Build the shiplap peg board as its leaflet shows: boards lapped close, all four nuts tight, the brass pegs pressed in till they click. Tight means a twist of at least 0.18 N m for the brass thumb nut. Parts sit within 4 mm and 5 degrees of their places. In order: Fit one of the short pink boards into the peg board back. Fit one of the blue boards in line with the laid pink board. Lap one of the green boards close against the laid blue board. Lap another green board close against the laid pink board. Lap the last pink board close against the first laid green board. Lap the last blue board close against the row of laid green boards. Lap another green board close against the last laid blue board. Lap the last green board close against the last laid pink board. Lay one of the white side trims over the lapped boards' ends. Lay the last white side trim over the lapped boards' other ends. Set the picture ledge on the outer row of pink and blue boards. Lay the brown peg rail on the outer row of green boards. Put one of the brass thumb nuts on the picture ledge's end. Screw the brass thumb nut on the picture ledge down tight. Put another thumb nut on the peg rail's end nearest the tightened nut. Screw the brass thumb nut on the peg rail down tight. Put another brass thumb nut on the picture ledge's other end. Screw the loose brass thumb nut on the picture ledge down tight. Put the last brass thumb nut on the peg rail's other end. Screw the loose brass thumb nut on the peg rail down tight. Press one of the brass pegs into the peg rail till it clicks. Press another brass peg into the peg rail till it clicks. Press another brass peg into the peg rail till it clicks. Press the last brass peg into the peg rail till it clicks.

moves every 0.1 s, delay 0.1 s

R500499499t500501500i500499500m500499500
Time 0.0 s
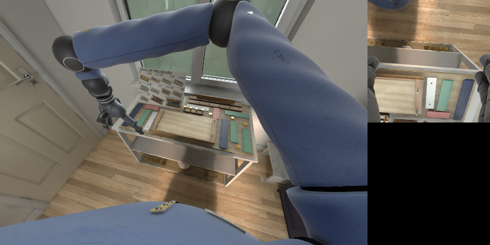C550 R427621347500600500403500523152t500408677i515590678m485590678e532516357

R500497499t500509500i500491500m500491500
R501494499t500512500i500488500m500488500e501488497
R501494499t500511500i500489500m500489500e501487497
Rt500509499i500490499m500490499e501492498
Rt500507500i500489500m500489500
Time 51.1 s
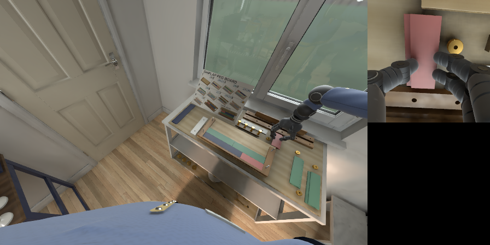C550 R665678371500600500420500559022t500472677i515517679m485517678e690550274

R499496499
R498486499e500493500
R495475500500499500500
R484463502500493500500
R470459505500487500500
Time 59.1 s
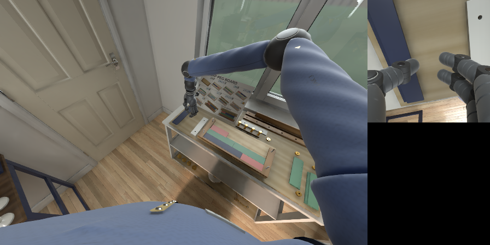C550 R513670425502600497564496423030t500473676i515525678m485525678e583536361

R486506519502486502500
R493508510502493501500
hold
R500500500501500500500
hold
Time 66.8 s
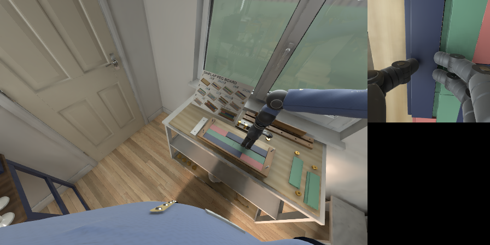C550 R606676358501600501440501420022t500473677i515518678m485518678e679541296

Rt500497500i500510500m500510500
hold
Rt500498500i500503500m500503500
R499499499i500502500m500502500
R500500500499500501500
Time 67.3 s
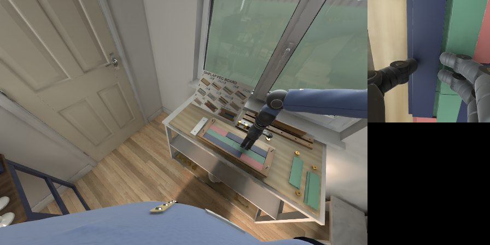C550 R606675358501600501440501420033t500471677i515527678m485527678e679541296

R503501505494500505500e500500501
R506501509489500509500
R504500506488500509500
R499498499491500507500
R495496494495500504500
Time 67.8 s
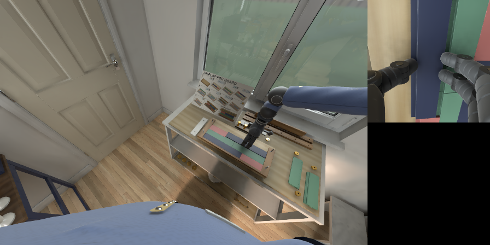C550 R608677360490599486441483421035t500471676i515528678m485528678e678542298

R493498492
R494499493
R496499495t500501500
hold
Rt500505499
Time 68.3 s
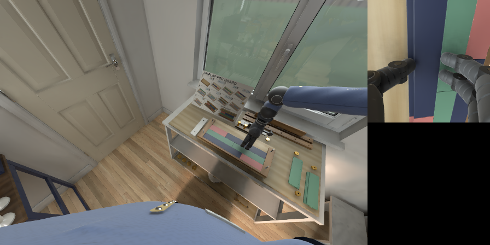C550 R606676357488598484441480422038t500467677i515528678m485528678e678542298

hold
Rt500506499
R498499498500500500500t500507498
R500496501502500499500
R502491502503500498500t500504499i500498500m500498500
R504486499502503498500t500504499
R507484492501507498500t500505499i500495499m500495499
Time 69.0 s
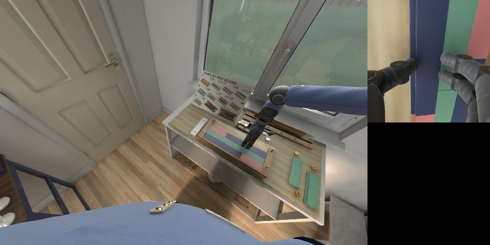C550 R607674358490599487440484421033t500472676i515527678m485527678e679542296

R515489479501514499500t500509497i500493498m500493498
R523495468502521499500t500500501i500500501m500500501e524504452
R529498461502527498500i500502501m500502501e526505443
R531498459501529497500e524507441
R532499460501530497500e523508437
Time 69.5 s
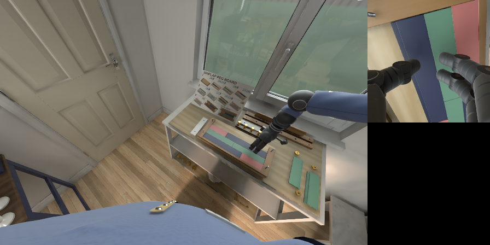C550 R618670345490599494417488446028t500474676i515525678m485525678e688540278

R534499463501530497500e518508439
R537499467500530497500e515508441
R539499470500529497500e511509444
R542499474500529497500e508505448
R544498478500529497500e505504453
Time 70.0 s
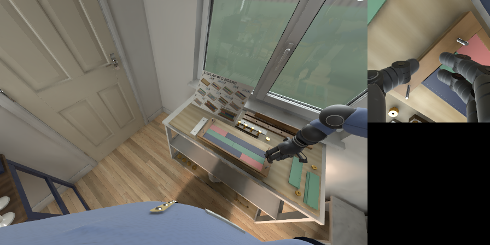C550 R638671327493600500400493498030t500473677i515525678m485525678e698544246

R547498481499530496500e503505460
R548499483498530496500
R546499486498528497500
R540500488499524497500
R529503492499517497500
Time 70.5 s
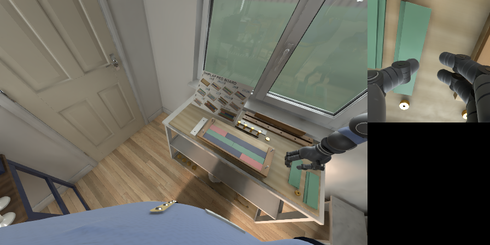C550 R662671319498600501413498548030t500473677i515525678m485525678e699547225

R517506495499510498500
R506505498499505499500
hold
hold
hold
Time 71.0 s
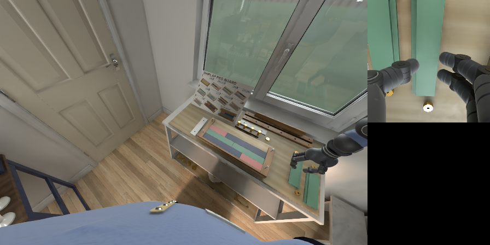C550 R669674317500600499420500560030t500473677i515526678m485525678e699549222

hold
R499506499
R499513499501499499500
R499515499
R498513499
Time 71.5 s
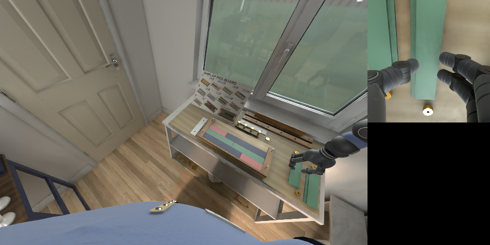C550 R669677317501600500420501560030t500473677i515526678m485525678e699549223

R498510500
R499507499t500505500i500496500m500496500
R499504499i500495500m500495500
Rt500505500m500495500
R499504500t500506500i500494500m500494500
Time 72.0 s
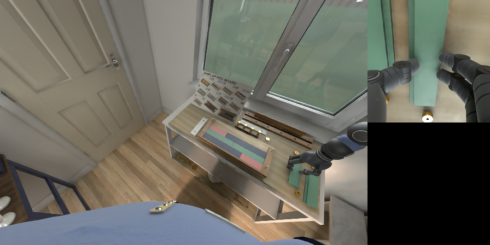C550 R669681317501600500420501559026t500475677i515524679m485524678e700550224

Rt500505500i500494500m500494500
Rt500501500i500494500
R500504499i500492499m500493499
Rt500501499i500492499m500492499
R500502498i500492499
Ri500492499m500492499
R501501498t500502500i500492499m500493499
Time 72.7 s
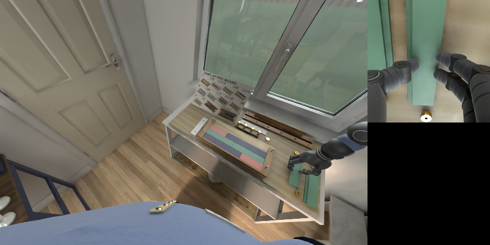C550 R669681317501600500419500559023t500474677i515520679m485519679e700550224

R501498498i500492499m500498499
R500496498t500502499i500492499
R499496499t500505498i500496498m500496498
Rt500509497i500493497m500493498
Rt500513496i500491496m500490497
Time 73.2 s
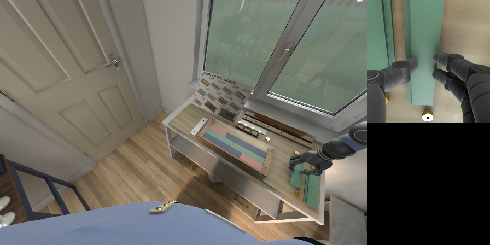C550 R669680317501600500420500559022t500472678i515517680m485517679e699550223

Rt500514496i500490496
hold
R499498499
hold
R500497498
hold
R499498499
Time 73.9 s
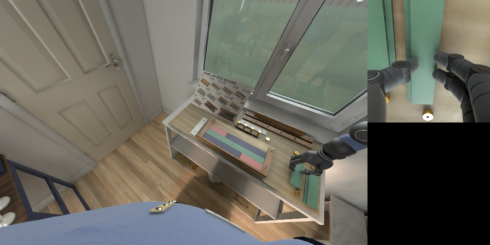C550 R669680317501600500420500559022t500473678i515517679m485517679e699550223

hold
hold
R499487499
R499474499
R498458500
R495450503500497500500
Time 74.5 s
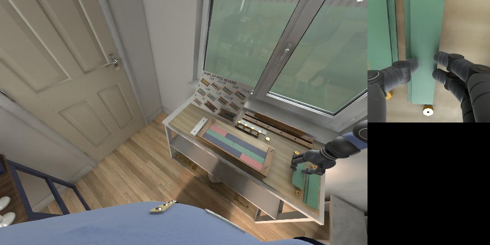C550 R669675316501600500420500559022t500473678i515517679m485517679e699550221

R484459513499487500500e500488512
R472476525499475500500e500485535
R465489534499469500500e499485548
R463496534499467500500
R463497532500467500500
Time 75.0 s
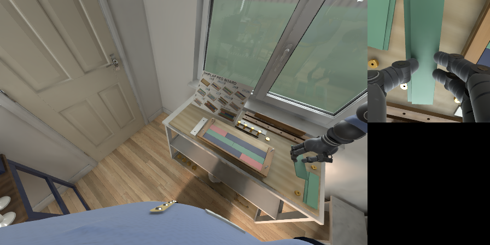C550 R660659326500600500406500533022t500473678i515517679m485517679e699543231

R463498531500468500500
R463498532500468500500
R463498533500467500500e490491549
R463498533500467500500e488491548
R463498533500468500500e485492549
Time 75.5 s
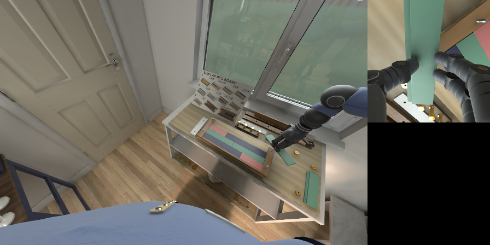C550 R641659343500600499404500473022t500473678i515517679m485517679e695538258

R463499532500468500500e485494545
R465500531501469500500e484495542
R471512526501474500500e485502537
R478524519500481500500e487510532
R488529509500489500500e492515520
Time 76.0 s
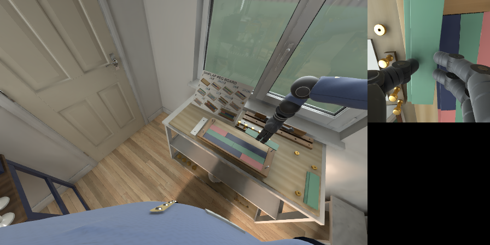C550 R623661359501600499433500426022t500473678i515517679m485517679e686535282

R495524503e498513507
R499513498
R500503498
hold
hold
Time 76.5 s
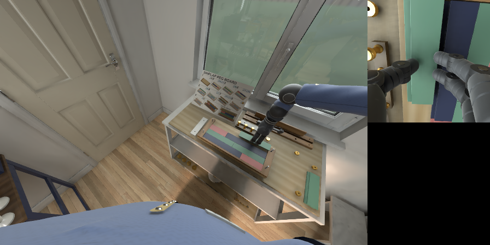C550 R620671362501600499440500420022t500473678i515517679m485517679e683539288

hold
hold
hold
R499499499
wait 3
R498501500501500502500
R496503501501500504500
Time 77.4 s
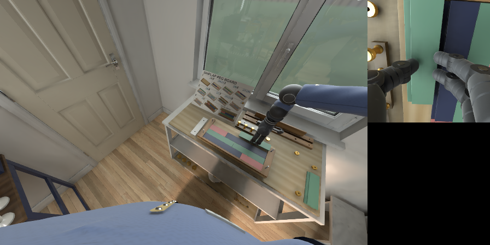C550 R621671362501600499440500420022t500473678i515517679m485517679e684539288

R497506500
R498507501
R498506500
R499504499
Rt500510497i500495497m500495498
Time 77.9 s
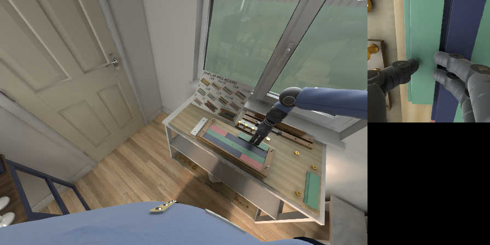C550 R620675362497600500440498420022t500473678i515517679m485517679e684542287

Rt500503498i500504498m500504499
Rt500499499i500510499m500510499
Rt500497499i500510499m500510499
Ri500508500m500508500
Rt500498500
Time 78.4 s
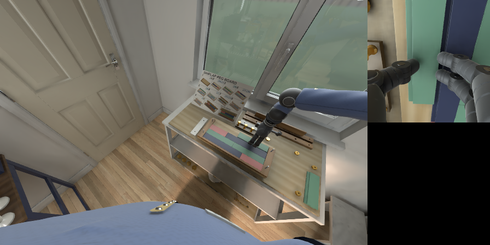C550 R620676362497600500440498420029t500473676i515524678m485524678e684542287

Ri500501500m500501500
R499499500499500500500
R503501504494500503500
R507502508489500505500
R504500505489500506500
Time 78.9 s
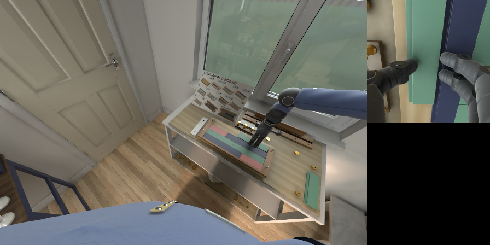C550 R620676363495600497440495420035t500471676i515527678m485528678e683543289

R498497500491500505500
R495497494495500503500
R494498492
R495498493t500501500
R496498495
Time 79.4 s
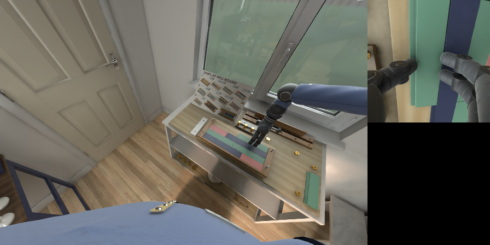C550 R620676362488598484441480422035t500470677i515528678m485528678e681543293

hold
Rt500505499
hold
Rt500506499
Rt500507499
R500496501501500499500t500508498e500498500
R502491502503500498500t500505499e501495497
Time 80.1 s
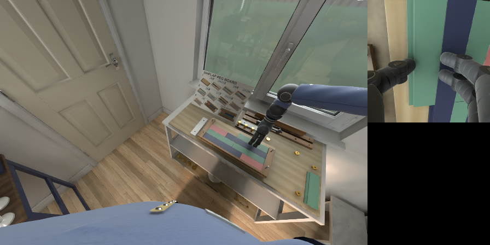C550 R620676361489598484441481422038t500468677i515528678m485528678e681543292

R503486497503497498500t500505498i500498499m500498499e504493492
R506484488502494499500t500506498i500495499m500495499e506492487
R512489472501486499500t500508497i500492498m500492498e511493478
R518494459502479499500t500499501i500500501m500499501e516496466
R522499448502474499500t500500501i500500501m500500501e519499457
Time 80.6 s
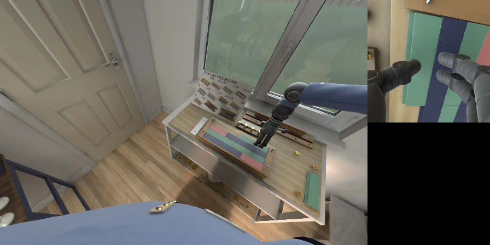C550 R625670354493599487453485413023t500477674i515522677m485522677e685539286

R525500443502472499500t500496502i500503501m500503501e521500448
R528498442503470499500t500498501e520502441
R531498443503469499500m500502500e519504435
R535498446502469499500i500501500
R538499449502470499500
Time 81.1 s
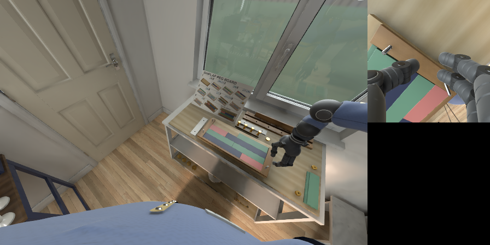C550 R640671326500600491504491400029t500474677i515525678m485525678e695539257

R540500454502471500500
R542499458502471500500
R545498462502472500500
R547498463502472500500
R546499465502473501500
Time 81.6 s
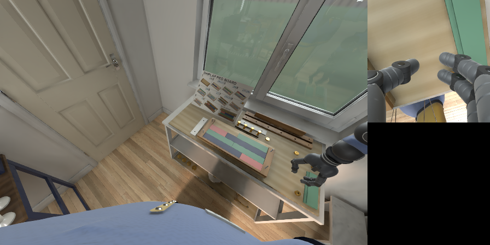C550 R662671304502600496554496416030t500474677i515525678m485526678e699547218

R543499468502475501500
R532502475501481500500
R520506484501488500500
R509507493500494499500
hold
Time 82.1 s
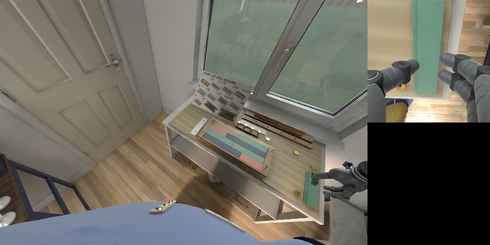C550 R680673291500600500579500439030t500474677i515525678m485526678e695555191

R499499500500499499500
hold
hold
hold
hold
hold
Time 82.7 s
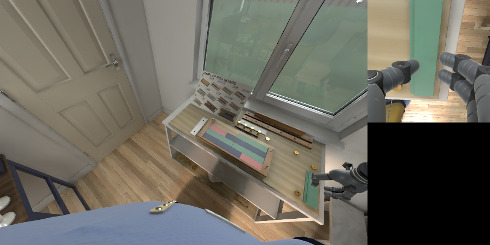C550 R680674291501600500580499440030t500474677i515525678m485526678e695555190

R498497501
hold
hold
hold
R499506499
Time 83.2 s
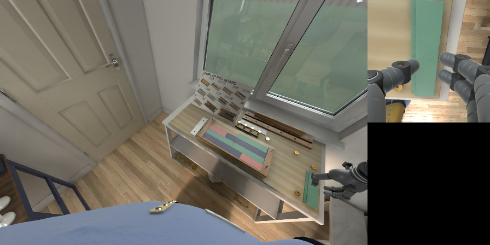C550 R680673291501600499580499440030t500474677i515525678m485526678e695555191

R498514498
R498516498
R499513499
R499510500
R499508500t500504500i500497500m500496500
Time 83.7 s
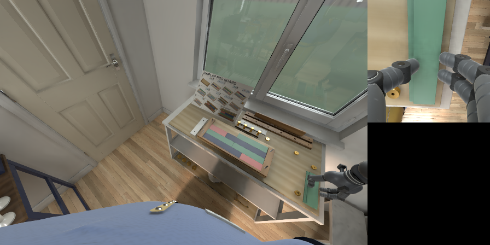C550 R680680291501600499580499440030t500474677i515525678m485526678e696555193

R498504499t500505500i500496500m500495500
R499504498i500496500
Rt500504500i500495500m500495500
Rt500505500m500494500
Ri500495500
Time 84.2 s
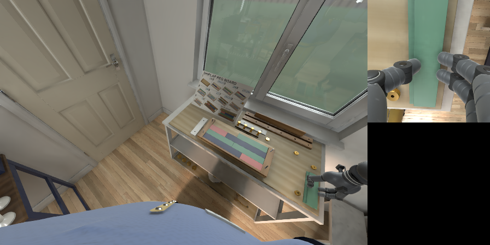C550 R680681292501600500580499440024t500476677i515523678m485523678e696554194

R499504499t500501500i500495500m500494500
R499504499t500500499i500494500m500493500
R499503499m500493499
R498502499t500501500i500494500m500492499
R497500500500500501500t500501500i500493499m500492499
R497498500i500498499
R498496500i500497499m500497499
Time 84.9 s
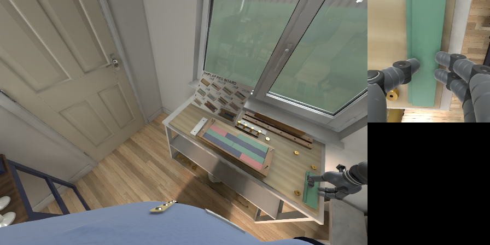C550 R680681291501600499580499440022t500474677i515519679m485519679e696554194

R498496499t500506498i500495498m500496498
R498496499t500510497i500493498m500493497
Rt500513496i500491497m500491497
hold
hold
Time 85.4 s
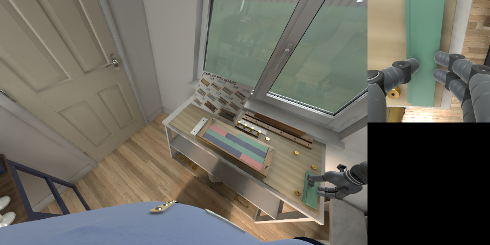C550 R680680291500600499580500440022t500473677i515518679m485518679e696554193

hold
hold
R499498499
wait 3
R499487499
R497474501500501500500
R490461509500505500500
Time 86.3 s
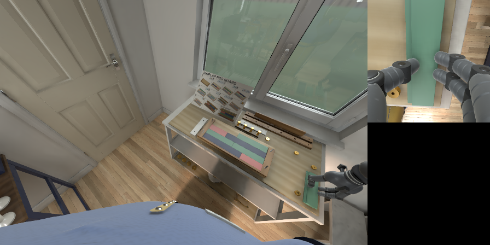C550 R680678291500600499580500440022t500474677i515518679m485518679e695555192

R480456519500509500500
R468465532499514500500
R459480542499518500500
R454492547499520500500
R453497547500520500500
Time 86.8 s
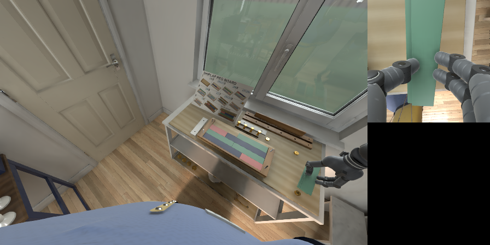C549 R668662304500600500567499425022t500474677i515518679m485518679e698551205

R453499546500520500500
R453498546501521501500e497487569
R452497547501521501500
R453497547501521501500
R452499547500521501500
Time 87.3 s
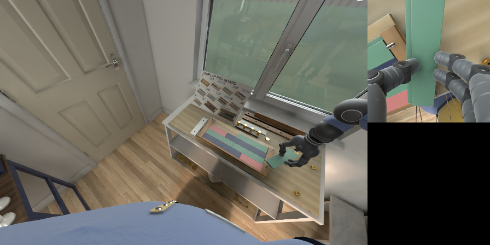C550 R644662328501600499534499406022t500474677i515518679m485518679e698544243

R453498547501521500500e484494565
R453498546501521500500e480494564
R454498546501521500500e476497563
R453497547501521500500e474500561
R453498546500520501500e471502558
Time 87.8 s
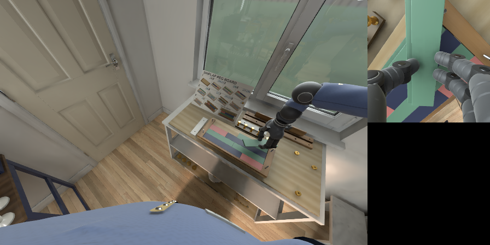C550 R620661353501600499496499400022t500474677i515518679m485518679e688540279

R453498546501520501500e470503554
R454498547501521500500e466504554
R453498547501521500500e464505552
R454500545501520500500e462498549
R459506541501518500500e461494545
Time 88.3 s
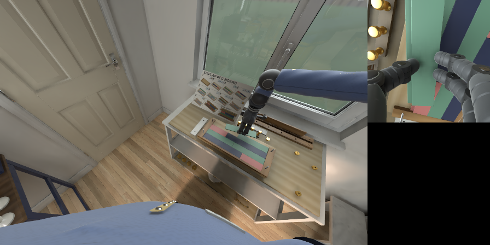C550 R596661377500600499459499409022t500474677i515518679m485518679e670540309

R465515534501515500500e466503537
R479522520501509500500e478513523
R492522508501504500500e491515510
R499514500e500512501
hold
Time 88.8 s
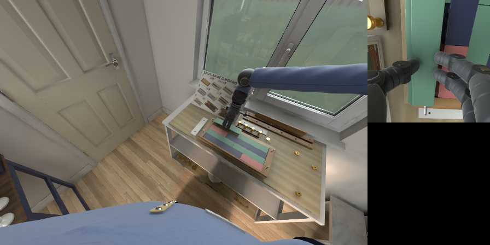C550 R582670392501600499440499420022t500474677i515518679m485518679e655542326

hold
hold
R496500500501500501500
R495502501502500502500
R497504500502500503500
